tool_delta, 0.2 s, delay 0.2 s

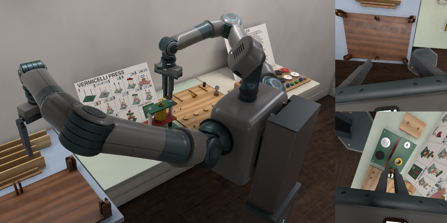R 24 865 1434, 1 100 0, -82 1 57, 17. L -382 739 905, 0 100 0, 64 0 77, 128. Base. Camera 1080, 1 56 83, 100 -3 0

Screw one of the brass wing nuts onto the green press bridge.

R583540503499500471490 L500500500 B500500500
